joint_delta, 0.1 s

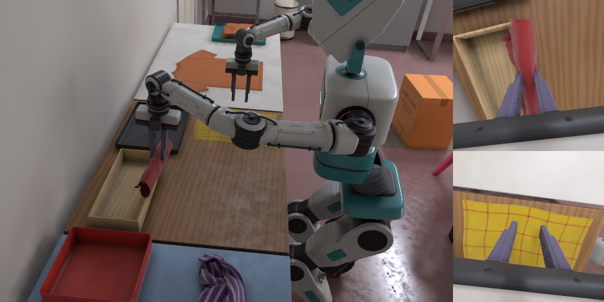R joints 118 54 -118 104 105 -82 130, 453 -287 79, 0 0 -100, -100 -8 0, 43. L joints 95 21 -82 44 85 -98 -65, 638 233 118, 5 -1 -100, -100 -4 -5, 22. Torso joints 229. Base. Camera 247 1343 964, 12 -81 -58, -98 -19 5

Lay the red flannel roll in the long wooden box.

R500501500500501500499500 L508443496358483517409490 B500500500
